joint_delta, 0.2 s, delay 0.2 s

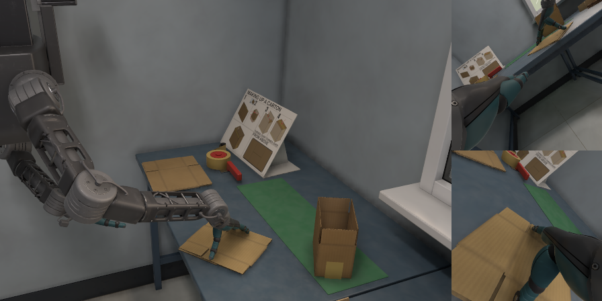R joints 24 58 -45 82 79 -42 -32, 521 -396 805, -7 -6 -100, 80 60 -9, 96, tips 14 -26 116, 32 142 99, 4 155 100, -18 145 98. L joints -24 -2 -64 89 -77 -62 82, 204 -130 755, 29 -2 -96, -96 4 -29, 30, tips 55 -104 75, 26 -144 97, 4 -153 102, -17 -145 97. Torso joints 428. Base. Camera 100 -1440 1652, 34 84 -41, 93 -37 1

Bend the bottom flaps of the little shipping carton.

R453484490628213500915500t504502502i494505494m503497503r500499501 L498503500504500499499500t500500501i500500500m500500500r500500500 B500500500
